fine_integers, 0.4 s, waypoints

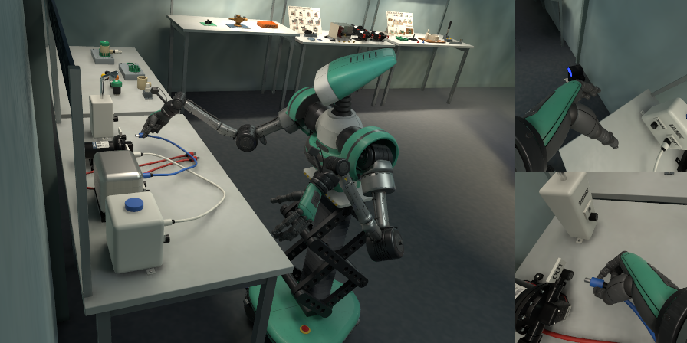R 657 -512 77, 61 28 -74, 4 -95 -32, 6, tips 14 32 124, 17 61 126, 7 45 63, -10 43 56, -22 42 51. L 480 372 227, 67 -42 -61, -33 -91 26, 96, tips 15 12 123, 21 -106 124, 4 -106 125, -13 -107 122, -28 -104 102. Base. Camera 1034 1265 918, -42 -78 -47, -91 40 13
65677,-51220,7732,-26637,999,-9106,593,1395,3239,12448,1663,6127,12561,683,4537,6293,-995,4327,5573,-2176,4166,5064,48005,37223,22672,25044,-2753,11224,9600,1505,1197,12309,2111,-10567,12423,399,-10620,12530,-1256,-10690,12154,-2813,-10438,10221,0,0,0

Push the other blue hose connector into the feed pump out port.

66099,-51212,7574,-26661,977,-9125,0,1955,6037,11358,2057,3313,11343,681,4539,6285,-1007,4353,5553,-2137,4166,5063,47992,37268,22687,24967,-2885,11234,9600,1503,1195,12310,2112,-10563,12425,399,-10616,12531,-1257,-10692,12153,-2813,-10436,10223,28,2,6
